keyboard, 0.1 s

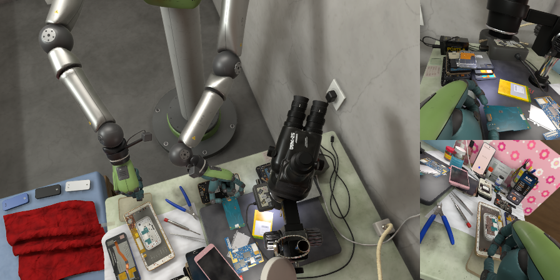R -245 1034 304, 16 98 -11, 18 -14 -98, 0, tips 18 35 107, 19 55 108, 6 45 63, -10 43 56, -22 42 50. L 39 1046 274, 23 68 -70, -95 0 -32, 28, tips 16 -18 107, 17 -78 109, 6 -45 63, -10 -43 55, -22 -42 51. Camera 1095, -2 90 43, 100 2 0

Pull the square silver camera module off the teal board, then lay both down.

R> d10 f7 w2 L> a1 f4 w1 i3 j1 x15
